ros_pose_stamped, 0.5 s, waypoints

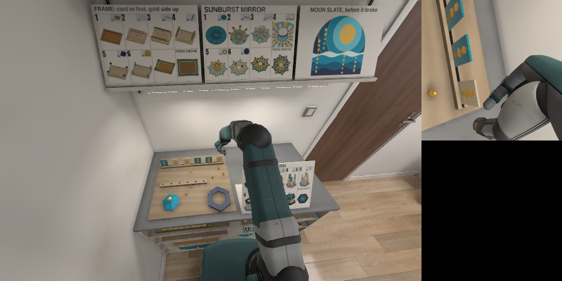R 685 93 978, -8 -37 -93, 75 59 -30, 7, tips 16 30 124, 16 60 125, 6 43 73. Base. Camera 23 174 1706, 74 1 -68, 1 -100 0
pose: {position: {x: 0.6852, y: 0.0932, z: 0.9777}, orientation: {x: 0.412, y: 0.891, z: -0.187, w: 0.043}}
gripper: {position: 0.0066}
thumb: {thumb_x: 0.0155, thumb_y: 0.0301, thumb_z: 0.1238}
index: {index_x: 0.0160, index_y: 0.0602, index_z: 0.1248}
middle: {middle_x: 0.0062, middle_y: 0.0433, middle_z: 0.0735}
base: {forward: 0.0000, left: 0.0000, turn_left: 0.000}

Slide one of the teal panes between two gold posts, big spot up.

pose: {position: {x: 0.7023, y: 0.1937, z: 0.9685}, orientation: {x: 0.606, y: 0.795, z: 0.000, w: 0.002}}
gripper: {position: 0.0081}
thumb: {thumb_x: 0.0145, thumb_y: 0.0302, thumb_z: 0.1248}
index: {index_x: 0.0150, index_y: 0.0632, index_z: 0.1258}
middle: {middle_x: 0.0062, middle_y: 0.0434, middle_z: 0.0743}
